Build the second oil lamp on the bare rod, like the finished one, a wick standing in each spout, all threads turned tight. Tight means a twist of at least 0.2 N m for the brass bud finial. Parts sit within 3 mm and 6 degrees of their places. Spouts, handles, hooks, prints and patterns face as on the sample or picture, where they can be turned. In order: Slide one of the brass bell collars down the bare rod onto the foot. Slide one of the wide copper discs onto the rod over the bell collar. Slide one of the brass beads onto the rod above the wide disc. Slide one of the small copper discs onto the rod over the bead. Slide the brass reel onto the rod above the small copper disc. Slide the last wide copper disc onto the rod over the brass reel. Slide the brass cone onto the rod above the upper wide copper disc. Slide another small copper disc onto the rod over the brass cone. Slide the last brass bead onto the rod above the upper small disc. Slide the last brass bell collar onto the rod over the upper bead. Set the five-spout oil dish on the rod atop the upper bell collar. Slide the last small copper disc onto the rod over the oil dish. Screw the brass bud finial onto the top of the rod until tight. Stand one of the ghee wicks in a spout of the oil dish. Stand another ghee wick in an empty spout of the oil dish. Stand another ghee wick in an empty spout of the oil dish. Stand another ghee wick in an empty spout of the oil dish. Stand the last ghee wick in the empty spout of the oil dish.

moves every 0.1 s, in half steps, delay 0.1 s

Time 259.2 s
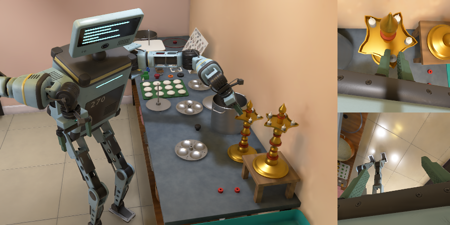C531 R413693511499600500437500422110e337634523 L592717600559581497495500400016e533676674

L500518500
L500516500
L500510500
L500508500500500500511
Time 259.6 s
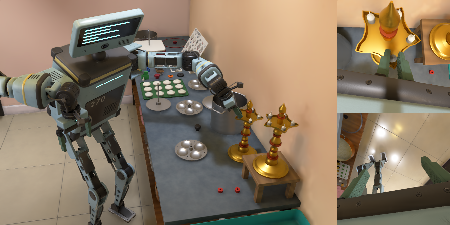C531 R413693511500600500437500422110e337634523 L592719600559581497495500400016e533677674

hold
hold
hold
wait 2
L501484498
